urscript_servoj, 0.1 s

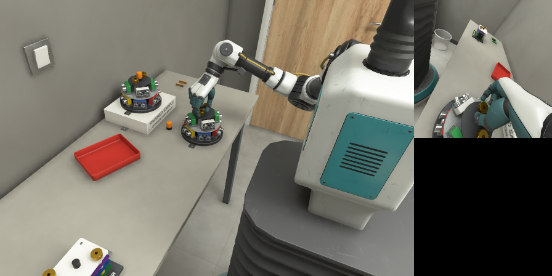R joints 14 47 103 81 -91 -53, 427 -345 122, 0 1 -100, 35 94 1, 16, tips 15 25 124, 15 69 125, 6 44 74, -10 40 66, -22 40 59. Torso joints 378. Base. Camera 107 518 737, 25 -74 -63, -92 -38 7
servoj([0.2485, 0.8169, 1.7923, 1.4181, -1.5829, -0.9316])
rq_move(212)
set_thumb([0.015, 0.025, 0.124])
set_index([0.015, 0.069, 0.125])
set_middle([0.006, 0.044, 0.074])
set_ring([-0.010, 0.040, 0.066])
set_little([-0.022, 0.040, 0.059])
set_torso([0.378])
set_base([0.000, 0.000, 0.0000])

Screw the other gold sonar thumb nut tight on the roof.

servoj([0.2459, 0.8167, 1.7967, 1.4116, -1.5795, -0.9253])
rq_move(230)
set_thumb([0.015, 0.030, 0.124])
set_index([0.015, 0.064, 0.125])
set_little([-0.021, 0.039, 0.059])
